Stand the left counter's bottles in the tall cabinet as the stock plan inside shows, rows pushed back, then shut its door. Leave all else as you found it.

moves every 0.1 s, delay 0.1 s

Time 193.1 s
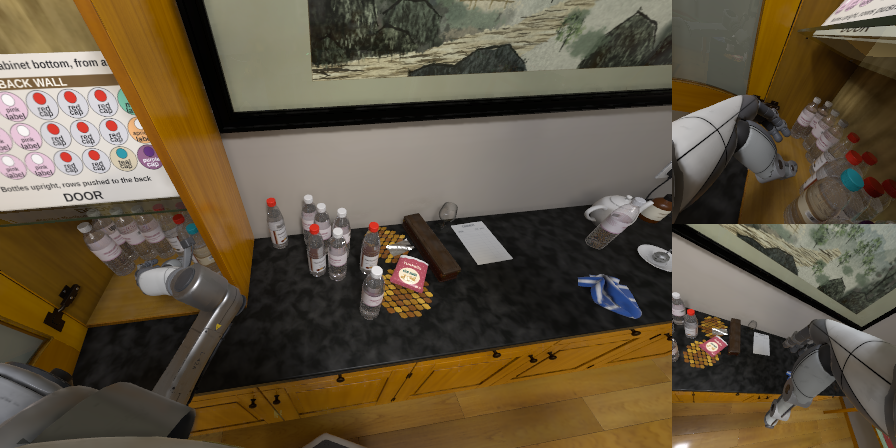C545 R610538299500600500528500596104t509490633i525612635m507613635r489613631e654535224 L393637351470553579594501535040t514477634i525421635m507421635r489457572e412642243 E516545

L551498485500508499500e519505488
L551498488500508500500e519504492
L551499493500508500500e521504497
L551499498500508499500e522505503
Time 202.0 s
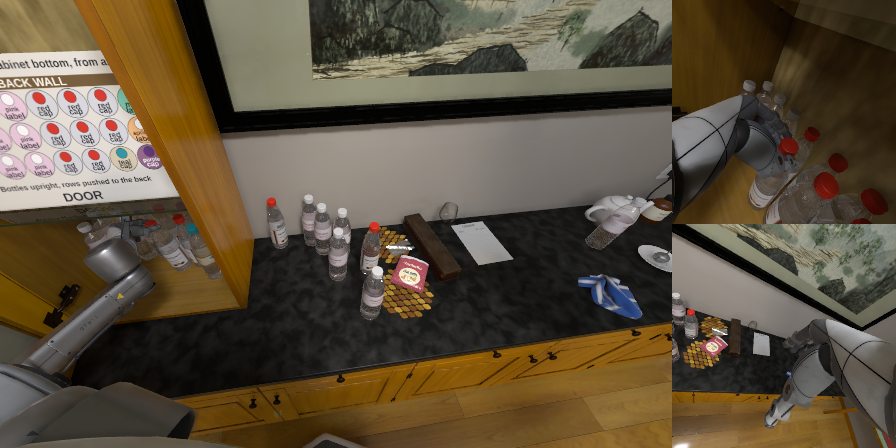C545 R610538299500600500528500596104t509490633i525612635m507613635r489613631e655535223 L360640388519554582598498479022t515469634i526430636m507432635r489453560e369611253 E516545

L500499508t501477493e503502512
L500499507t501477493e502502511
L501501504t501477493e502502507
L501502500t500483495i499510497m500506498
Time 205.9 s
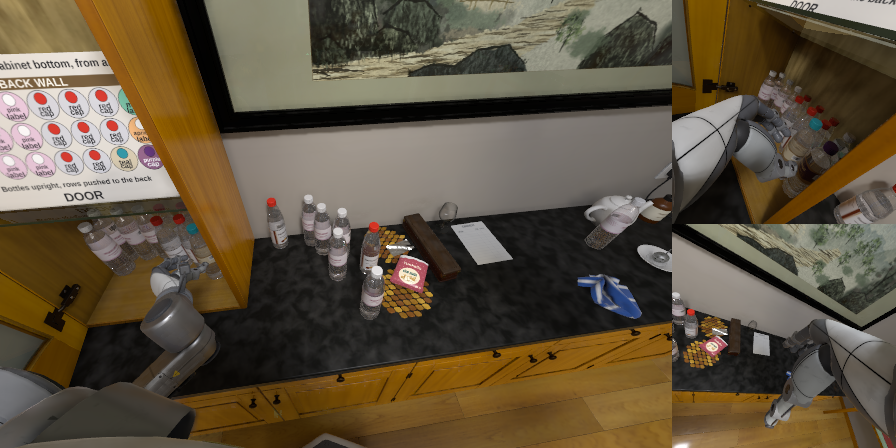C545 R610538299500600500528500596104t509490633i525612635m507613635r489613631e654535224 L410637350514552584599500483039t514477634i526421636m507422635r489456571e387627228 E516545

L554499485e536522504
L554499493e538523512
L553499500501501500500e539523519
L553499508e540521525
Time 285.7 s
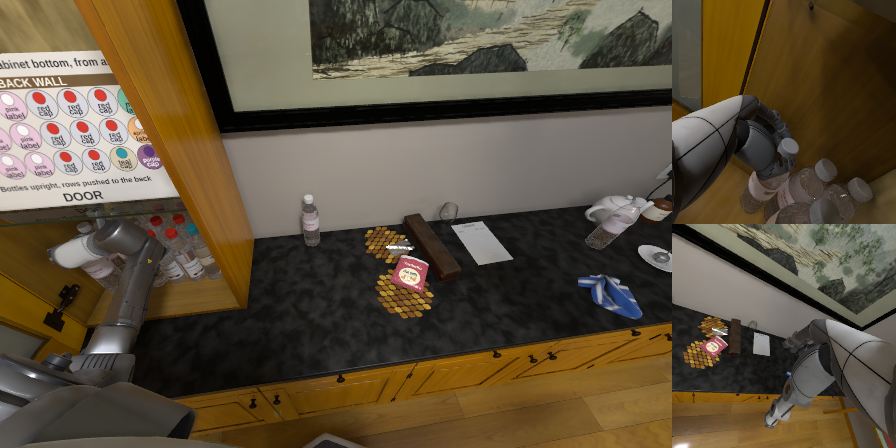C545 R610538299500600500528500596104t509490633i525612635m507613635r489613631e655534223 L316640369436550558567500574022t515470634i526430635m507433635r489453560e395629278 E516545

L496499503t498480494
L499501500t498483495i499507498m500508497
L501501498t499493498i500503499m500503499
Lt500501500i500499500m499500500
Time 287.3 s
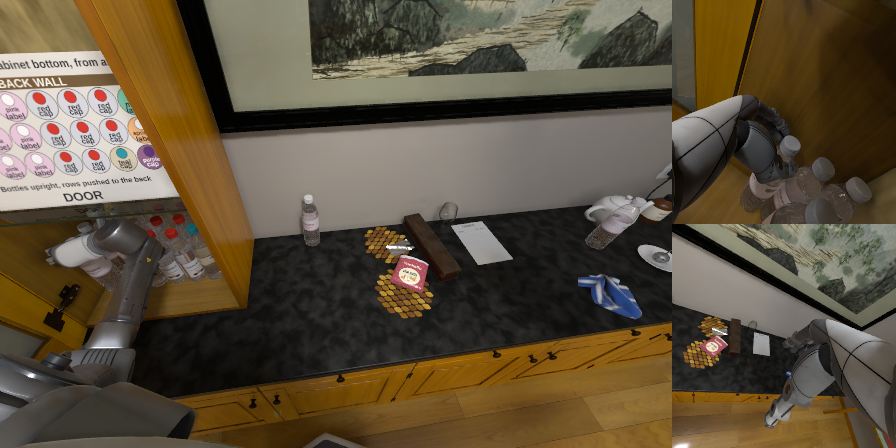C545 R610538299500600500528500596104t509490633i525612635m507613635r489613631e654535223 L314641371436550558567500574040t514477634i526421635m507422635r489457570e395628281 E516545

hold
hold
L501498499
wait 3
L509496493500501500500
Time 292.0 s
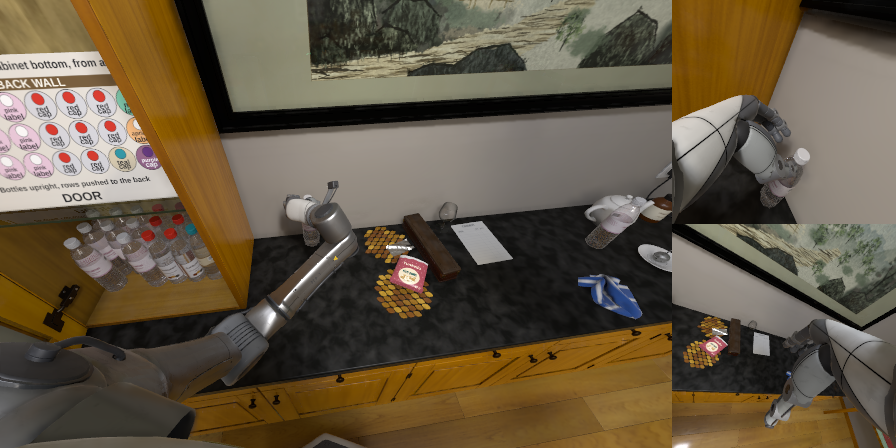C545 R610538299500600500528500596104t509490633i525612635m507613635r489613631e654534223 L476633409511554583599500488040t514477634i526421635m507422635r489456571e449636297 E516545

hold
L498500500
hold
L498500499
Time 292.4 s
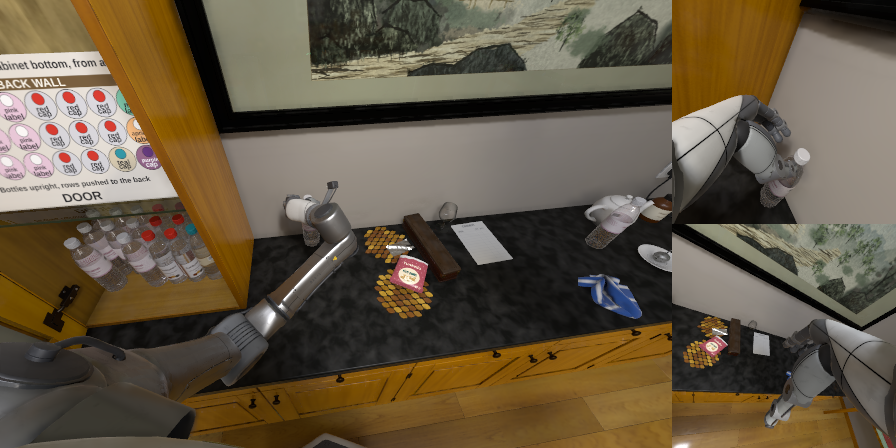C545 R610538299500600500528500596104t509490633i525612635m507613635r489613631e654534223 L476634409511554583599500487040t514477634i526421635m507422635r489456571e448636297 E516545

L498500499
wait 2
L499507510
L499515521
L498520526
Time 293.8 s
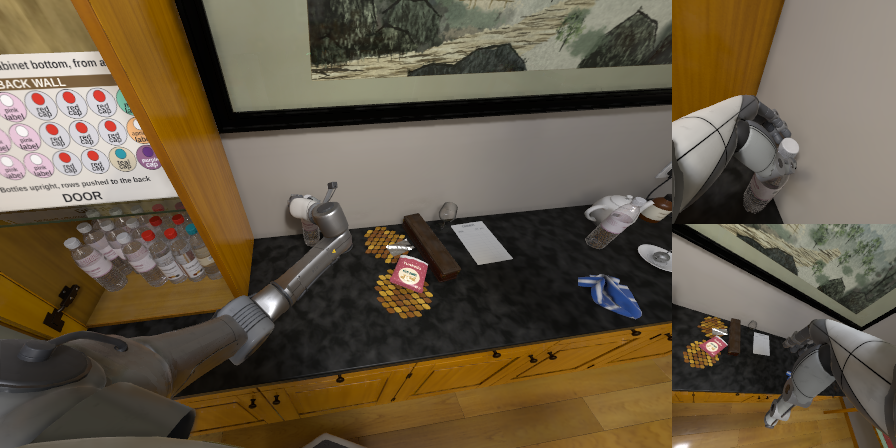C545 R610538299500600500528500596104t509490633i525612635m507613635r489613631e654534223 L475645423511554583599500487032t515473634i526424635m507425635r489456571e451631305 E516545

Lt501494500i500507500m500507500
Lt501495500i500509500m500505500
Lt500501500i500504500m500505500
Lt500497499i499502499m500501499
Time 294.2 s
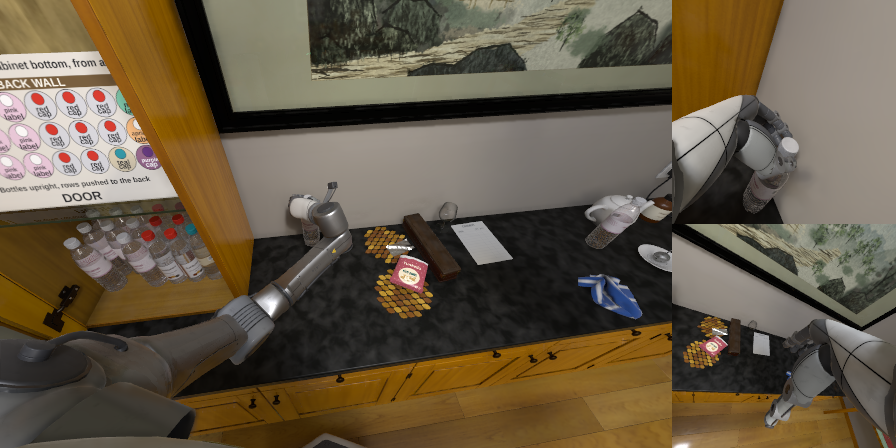C545 R610538299500600500528500596104t509490633i525612635m507613635r489613631e654534223 L475645423511554583599500487025t515472634i526429636m507430635r489456571e451631305 E516545

Lt501487497i499505498m500505498r500500498
Lt502477494i499508498m499507497r500500497
Lt502476493i499510497m499509497r500500497
L499496499t502477493i498512497m499510496r500500497
L499494499t502478493m500511496r500500497
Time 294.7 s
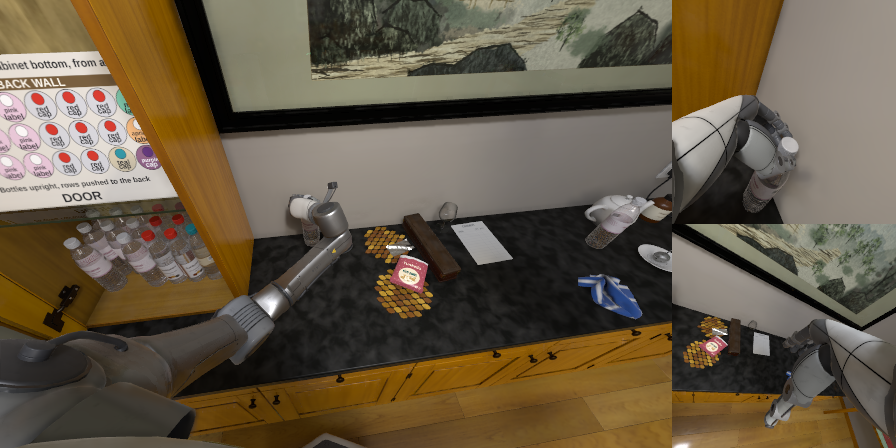C545 R610538299500600500528500596104t509490633i525612635m507613635r489613631e654534223 L475645423511554583599500487022t515469634i526429636m507431635r489456569e451631305 E516545

L499490499t502478493r500500497
L499488498t502478493m500510496r500500497e498497505
L499491498t502478493r500499497
L498494498t502478493r500499497
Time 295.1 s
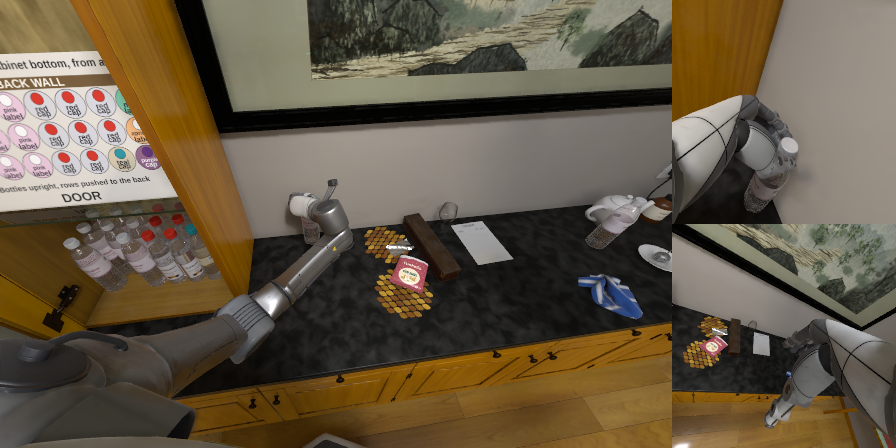C545 R610538298500600500528500596104t509490633i525612635m507613635r489613631e654534222 L476642423511555583599500487022t515470634i525430636m507432635r489456565e451630305 E516545

Lt502478493r500499497
L498497499t502478493
Lt501478493r500499498
Lt501477493
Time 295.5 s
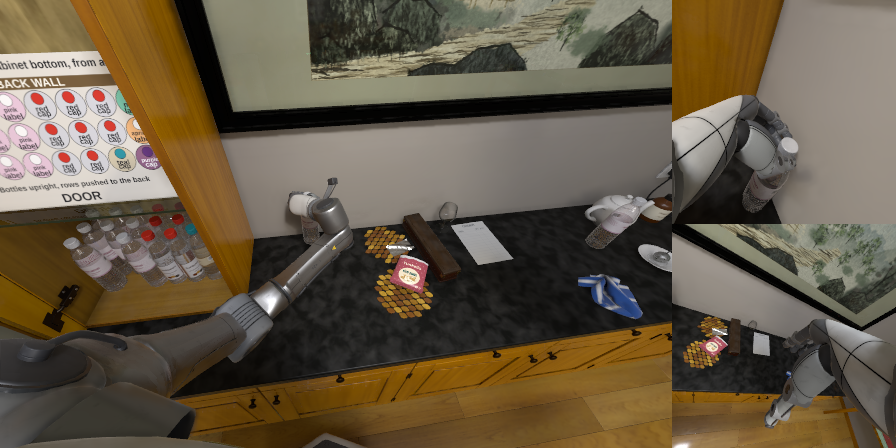C545 R610538298500600500528500596104t509490633i525612635m507613635r489613631e654534222 L475641423511554583599500487022t515470634i525430636m507432635r489455562e450630305 E516545

Lt501478493r500498499
L499497498t501478493
Lt501477492
Lt501477493
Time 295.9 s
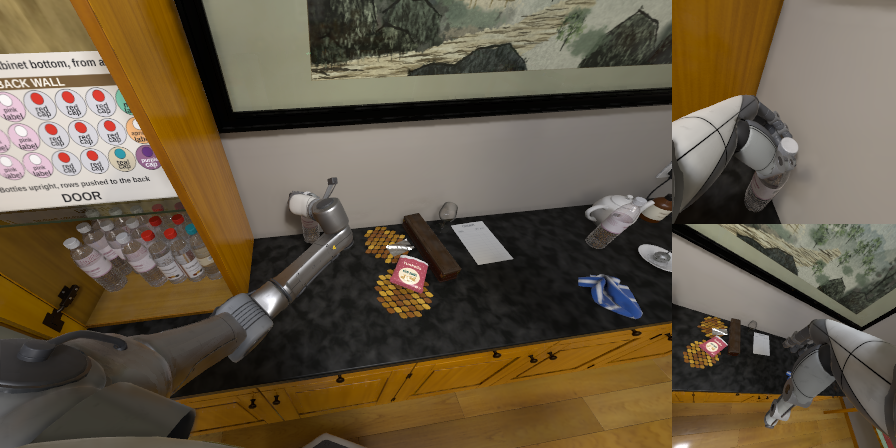C545 R610538298500600500528500596104t509490633i525612635m507613635r489613631e654534222 L475641423511554583599500487022t515470634i525430636m507432635r489453560e450630305 E516545

Lt501478493
L498497499t501478493i499512496
Lt501478493
Lt501478493
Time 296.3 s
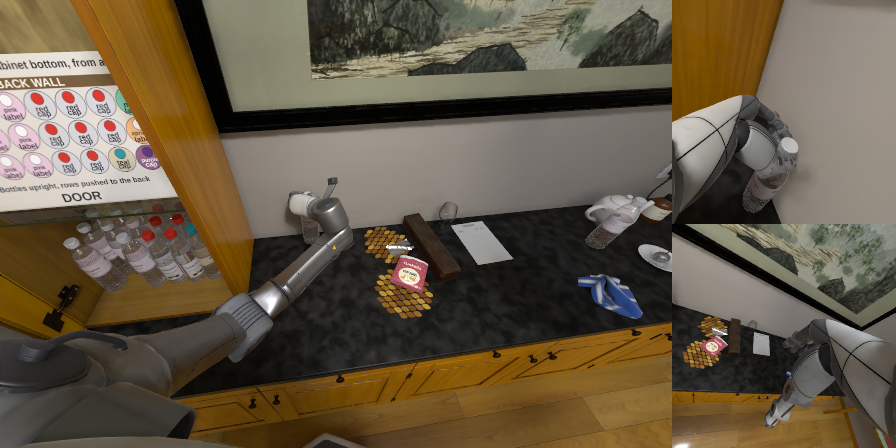C545 R610538298500600500528500596104t509490633i525612635m507613635r489613631e654534222 L475641423511554583599500487022t515470634i525430636m507432635r489453560e450630306 E516545

Lt501477493
L499498498t501477493
Lt501477493
Lt501477493
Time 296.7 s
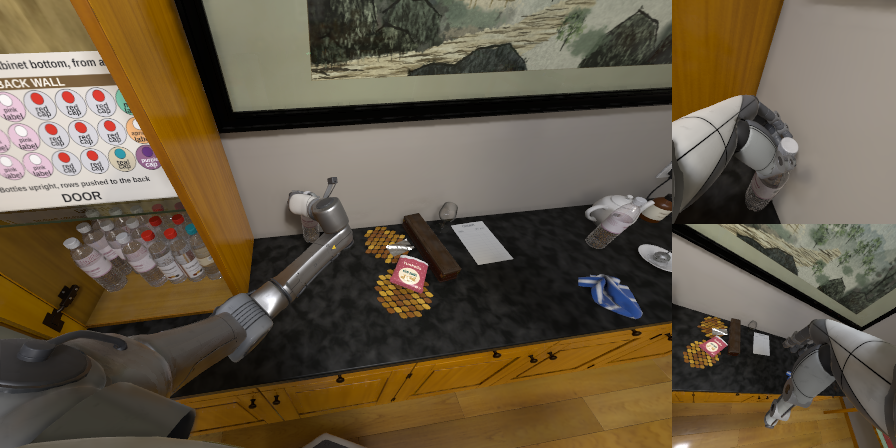C545 R610538298500600500528500596104t509490633i525612635m507613635r489613631e654534222 L475641423511554583599500487022t515470634i526430635m507432635r489453560e450630306 E516545

Lt501477493
Lt501477493m499509497
Lt501477493
Lt501477493
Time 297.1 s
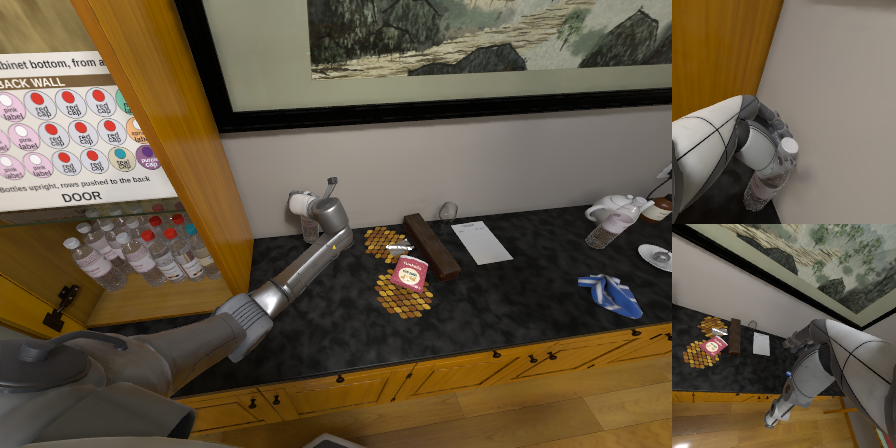C545 R610538298500600500528500596104t509490633i525612635m507613635r489613631e654534222 L475641423511554583599500487022t515470634i526430635m507432635r489453560e450630305 E516545

Lt501477493
Lt501477492
L497498496t501477492
L492498485500499500500t500477492
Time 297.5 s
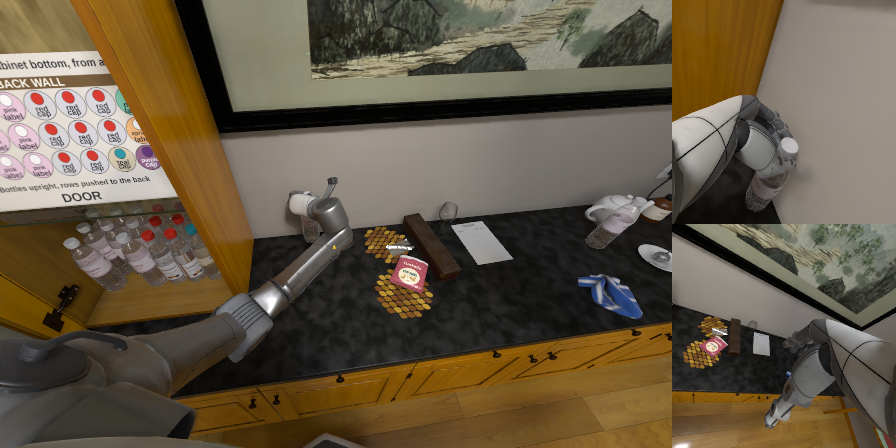C545 R610538298500600500528500596104t509490633i525612635m507613635r489613631e654534222 L475641423511554583599500487022t515470634i526430635m506432635r489453560e450630305 E516545

L486497472t500478493
L481497459500498500500t500478493
L478497451501497500500t500478493m500510496e482519466
L476497448501497500500t500478493e480518463
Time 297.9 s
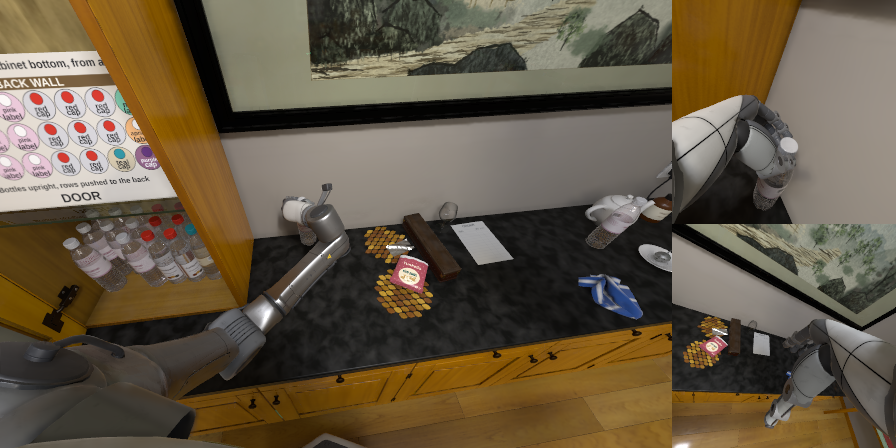C545 R610538298500600500528500596104t509490633i525612635m507613635r489613631e654534222 L471640412509555583599500489022t515469634i526430635m506432635r489453560e446636297 E516545

L475497448500497500500t500478493e475514465
L475498448500497500500t500478493e475511465
L476498448500497500500t500478493e478510462
L475498448500497500500t500478493e481509459
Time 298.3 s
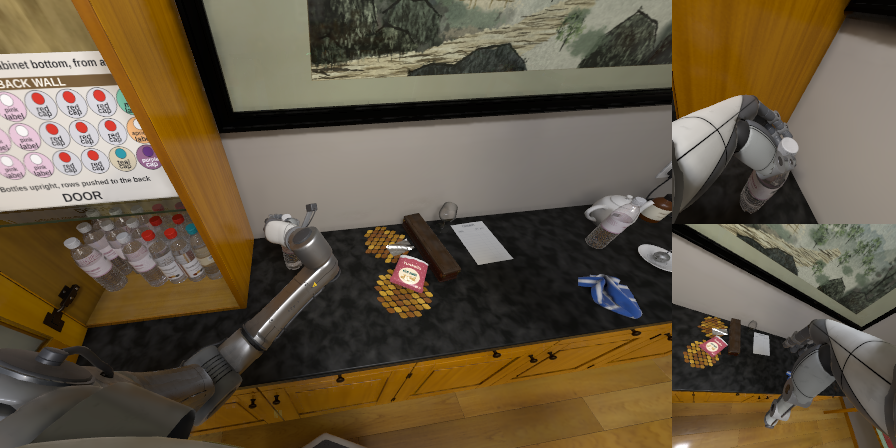C545 R610538299500600500528500596104t509490633i525612635m507613635r489613631e654534223 L461640391506554584600500493022t515469634i526430635m507432635r489453560e436642281 E516545

L475498447500496500500t500478493e482507458
L475498447500496500500t500478493e482505457
L474498448501497500500t500478493e482502455
L473498449501497500500t500478493e480500454
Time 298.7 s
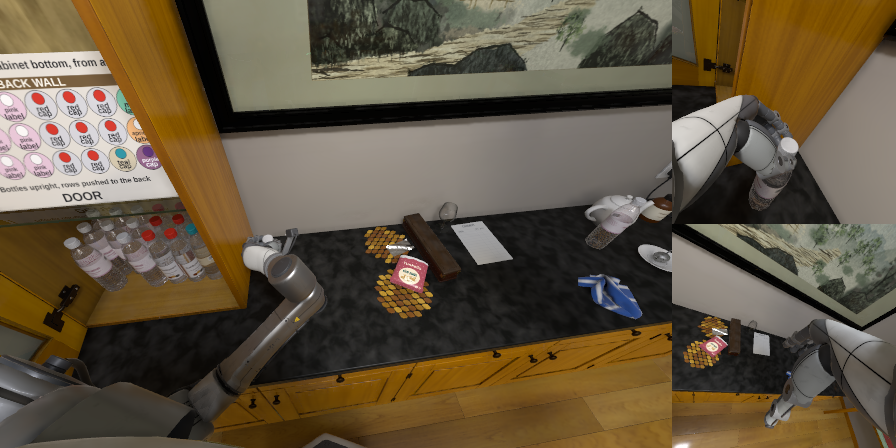C545 R610538299500600500528500596104t509490633i525612635m507613635r489613631e654534223 L450639369503555584600499497022t515469634i526430635m507432635r489453560e427646262 E516545

L471498451500497500500t500478493e479496454
L466498455500496500500t500478493e477492456
L461498461500496500500t500478493e474489458
L457498471500496500500t500478493m500509496e472487465
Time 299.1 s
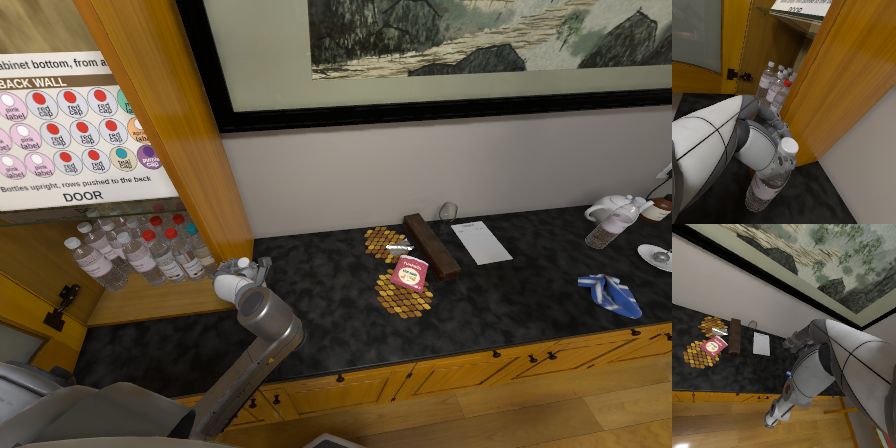C545 R610538299500600500528500596104t509490633i525612635m507613635r489613631e654535223 L438639348499554584600499502022t515470634i526430635m507432635r489453560e418644242 E516545

L453498480500496500500t500478493e471485472
L448498489500496500500t499478493e469483478
L444498496501497500500t499478493e468481484
L443497501501497500500t499478493e469481489
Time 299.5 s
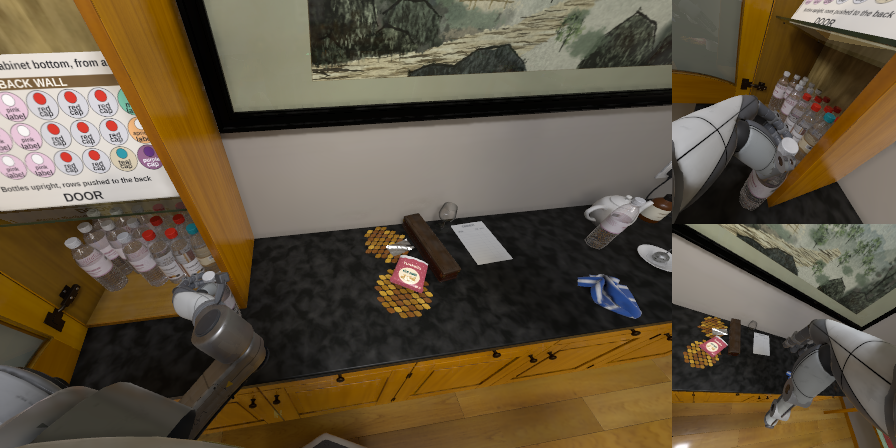C545 R610538299500600500528500596104t509490633i525612635m507613635r489613631e654535224 L418638340495554584600499507022t515470634i526430635m507432635r489453560e405637229 E516545

L443497504500496500500t499478493m499509497e472482493
L443497505500496500500t499478493e474482495
L444497505500496500500t499478493e475483496
L444497506500496500500t499478493e477483498
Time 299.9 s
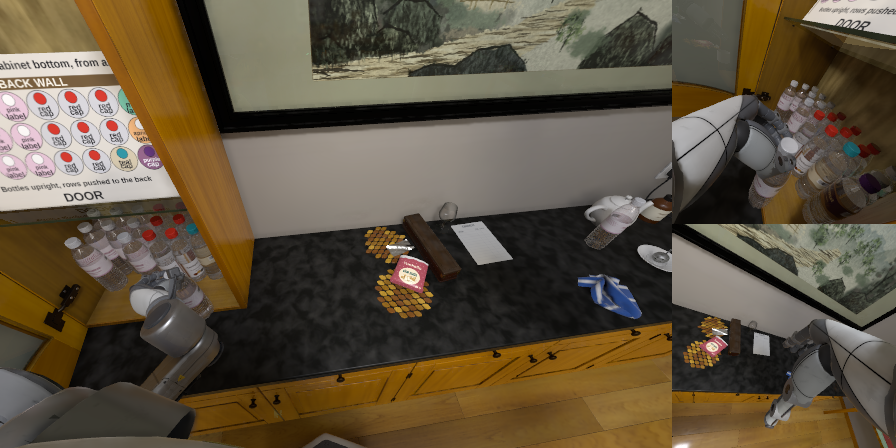C545 R610538299500600500528500596104t509490633i525612635m507613635r489613631e654535224 L394638342492554584599498511022t515469634i526430635m507432635r489453560e392629224 E516545

L443496507500496501500t499478493e485488499
L443497507500496501500t499478493e488490500
L444497506500496500500t499478493e485489502
L444497507501496500500t499478493e492495505
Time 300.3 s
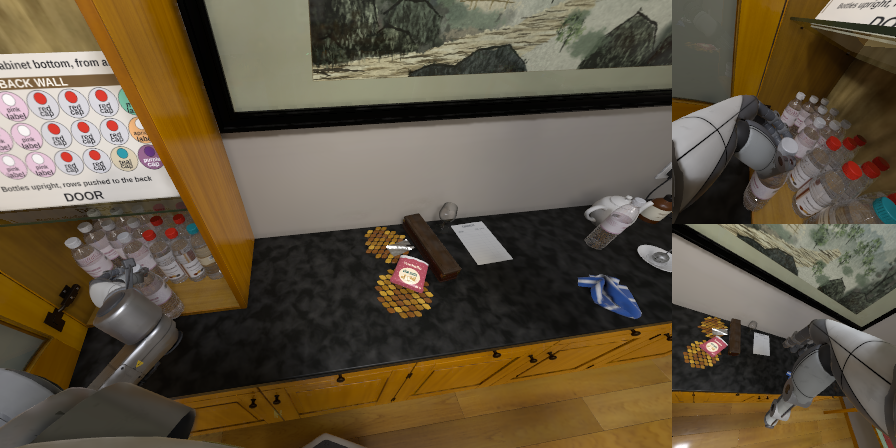C545 R610538299500600500528500596104t509490633i525612635m507613635r489613631e655535224 L370638345488554583599498515022t515470634i526430635m507432635r489453560e384623223 E516545

L444497508501496500500t499478493e497501509
L447497509500496501500t499478493e493498513
L451497512500497501500t499478493e488493517
L462498517t499478493e488494522
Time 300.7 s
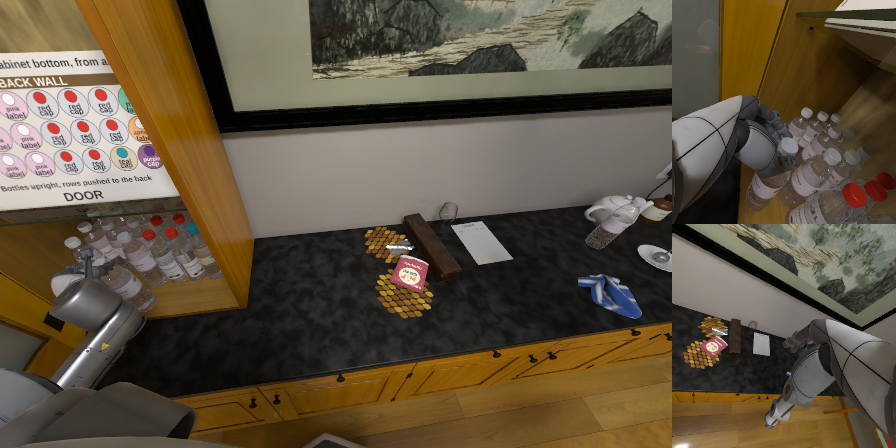C545 R610538299500600500528500596104t509490633i525612635m507613635r489613631e655535224 L346637349485554583598498520022t515470634i526430635m507432635r489453560e380620226 E516545

L473500522500498500500t499478493e491498526
L483501526t499478493e495501531
L489501528501499500500t499478493e497502532
L493501525t499478493e499502528
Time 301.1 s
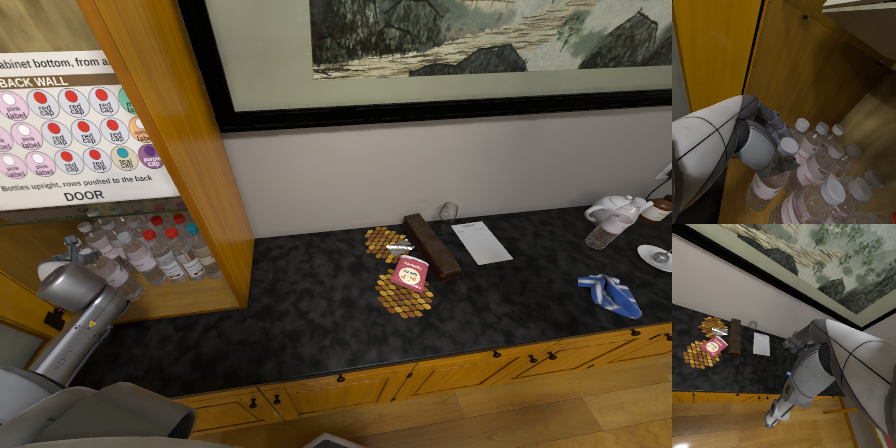C545 R610538299500600500528500596104t509490633i525612635m507613635r489613631e655535224 L333638359483554582598498522022t515469634i526430635m507432635r489453560e376619237 E516545

L495500520t499478493e500502523
L496500515t499478493e500501519
L497500511t499478493
L498499509t499478493
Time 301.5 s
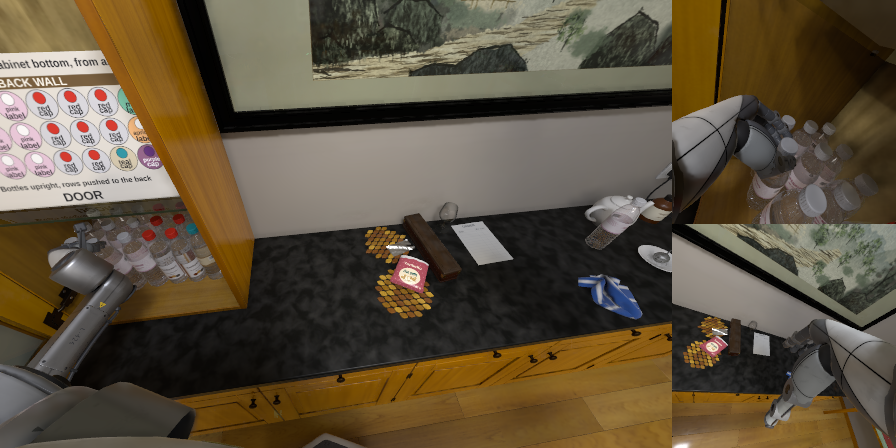C545 R610538299500600500528500596104t509490633i525612635m507613635r489613631e655534223 L330639368483554582597497522022t515469634i526430635m507432635r489453560e376619246 E516545

L498499507t499478493
L499500503t499478493
L500501500t499484496i499508498m500507498
L501500498t500495499i500502499m500502499
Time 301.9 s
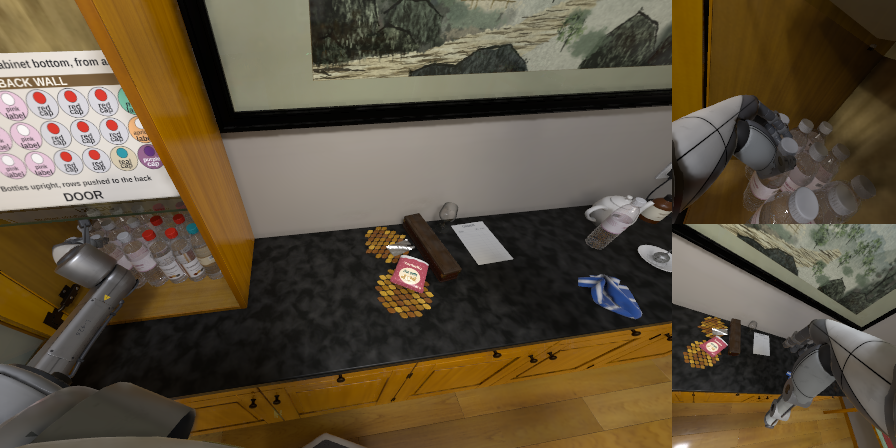C545 R610538299500600500528500596104t509490633i525612635m507613635r489613631e655534223 L329640372483554582597497522022t515470634i526430635m507432635r489453560e376619250 E516545

L501499498500500500500t500501500i500499500m500499500
hold
Li500499500m500499500
Lt500500499i500499500m500499500
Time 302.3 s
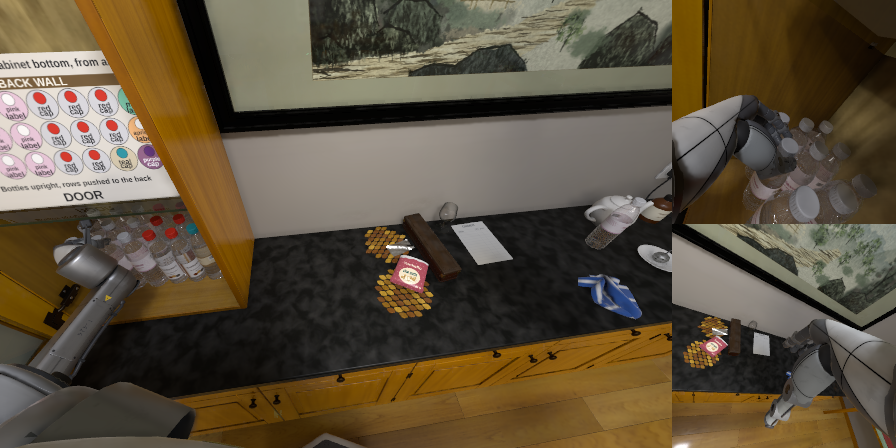C545 R610538299500600500528500596104t509490633i525612635m507613635r489613631e655535223 L329641372483554582598498522026t515472634i526429635m507431635r489453560e376620250 E516545

Lt500502500i500496500m500496500
Lt499506500i500493500m500492500r500502503
Lt499507500m500492500r500501505
Lr500501506
Lt500501500r500501506
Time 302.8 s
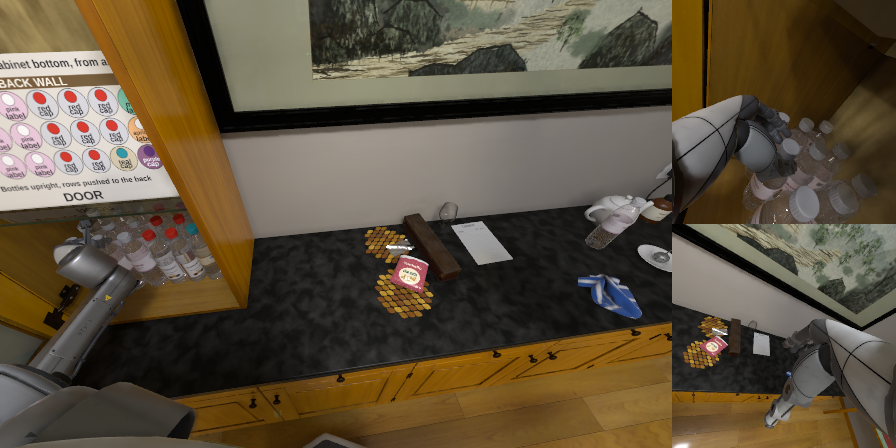C545 R610538299500600500528500596104t509490633i525612635m507613635r489613631e655535223 L329640372483554582597498522038t514477634i526422635m507424635r489454563e376620250 E516545

Lr500501505
Lt500498500r500502504
Lr500501503
hold
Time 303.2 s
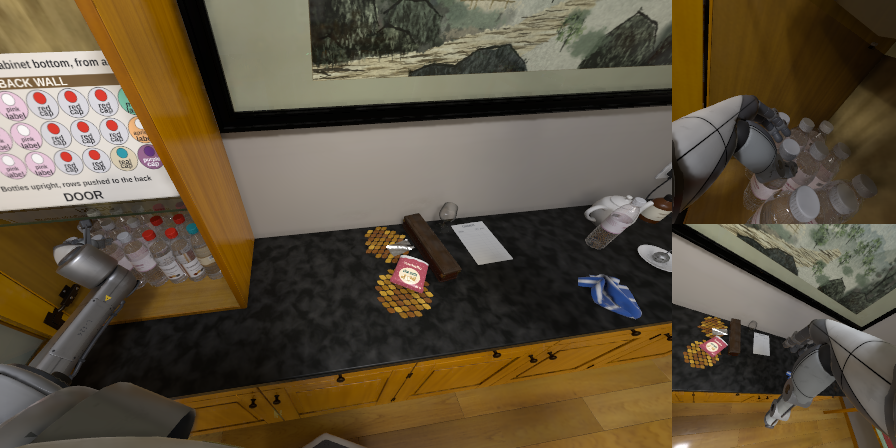C545 R610538299500600500528500596104t509490633i525612635m507613635r489613631e655535223 L329641372483554582597497522040t514478634i526421635m507421635r489456570e376620250 E516545

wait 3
L501499499
hold
L501499499
hold
hold
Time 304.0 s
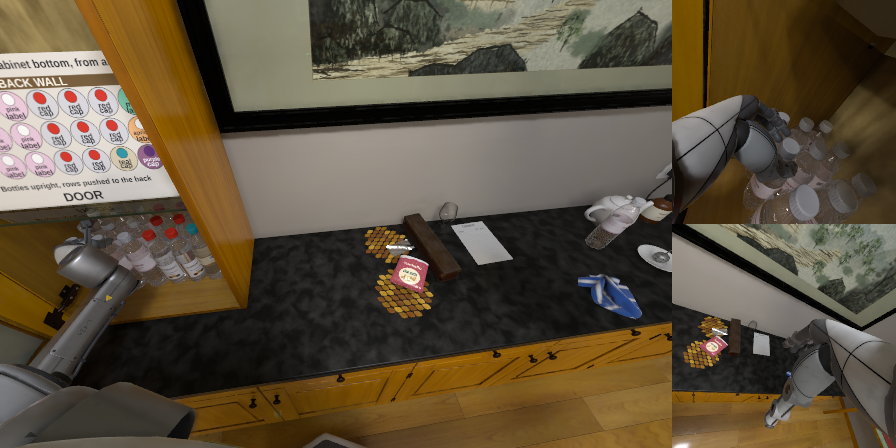C545 R610538299500600500528500596104t509490633i525612635m507613635r489613631e655535224 L329641372483554582597497522040t514478634i526421635m507421635r489456571e376620250 E516545

L501499497m500499500
L504496488t499504500i499496500m500496500
L507493478500500501500t499507500i499493500m500492500e498498479
L513492467501501501500t499509500i500491500m500491500e500498467
L519492459501502501500e504499458
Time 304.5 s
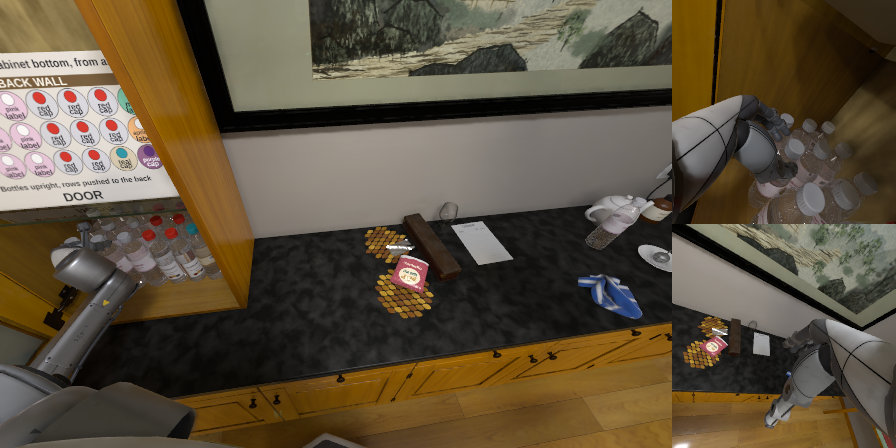C545 R610538299500600500528500596104t509490633i525612635m507613635r489613631e655534223 L331639368482554582597498522046t513480634i525418635m507418635r489456571e376620245 E516545

L523492455501502501500e507499454
L524493455501502500500i500499500e510498453
L525493455502502500500e512496453
L525493455502503501500e515495452
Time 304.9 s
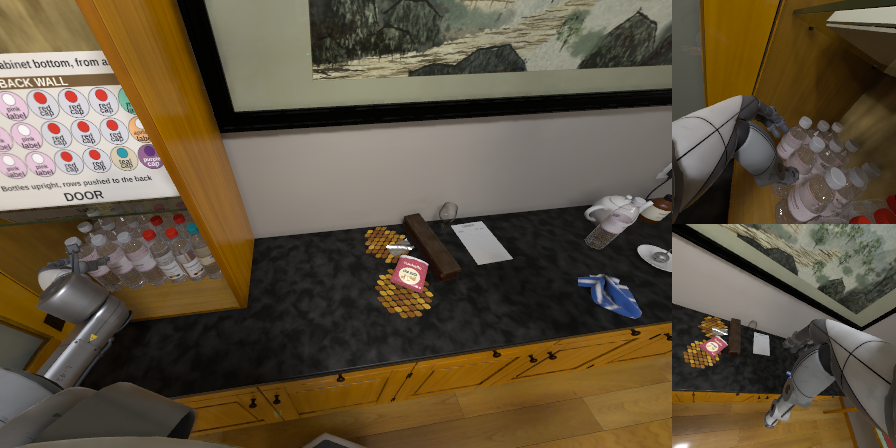C545 R610538299500600500528500596104t509490633i525612635m507613635r489613631e655535224 L340636350484553583598499520059t512487634i526412635m507411635r489456571e379619227 E516545

L525494455e517493452
L525494455501503500500e528499454
L525494456501503500500e537503455
L523495460501502501500e534498459
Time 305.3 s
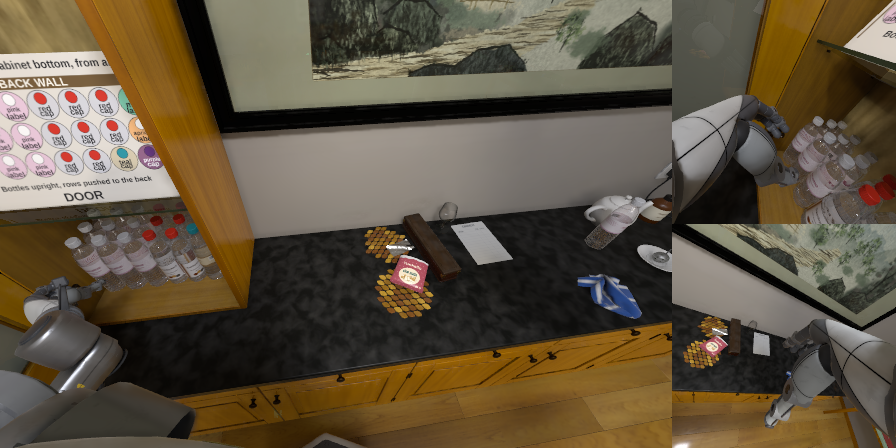C545 R610538299500600500528500596104t509490633i525612635m507613635r489613631e655535224 L351633331486551585599499516059t512487634i526412635m507411635r489456571e387617206 E516545

L517496469501502501500e524493468
L511498478e516493477
L505499489e508496488
Le502498496
